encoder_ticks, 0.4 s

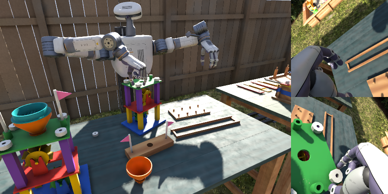R joints 110 51 -98 106 110 -57 -10, 521 -131 275, 0 0 -100, 46 89 0, 23, tips 15 21 124, 15 73 126, 6 43 74, -10 41 66, -21 39 59. L joints 123 77 -102 124 80 -77 48, 479 320 302, 0 0 -100, -100 0 0, 60, tips 15 -9 124, 24 -84 125, 6 -84 125, -10 -40 66, -22 -40 59. Torso joints 591. Base. Camera 1243 -389 529, -85 34 -40, 39 92 -4
3298,2634,930,3258,3296,1399,1938,23,15,21,124,15,73,126,6,43,74,-10,41,66,-21,39,59,3453,2925,885,3454,2964,1166,2593,60,15,-9,124,24,-84,125,6,-84,125,-10,-40,66,-22,-40,59,591,0,0,2048

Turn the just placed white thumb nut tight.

3124,2490,1139,2995,3489,1023,1281,23,15,21,124,15,73,126,6,44,74,-10,41,65,-21,39,59,3454,2925,887,3453,2966,1164,2591,60,15,-9,124,24,-85,125,6,-85,125,-10,-40,65,-21,-40,59,589,0,0,2048
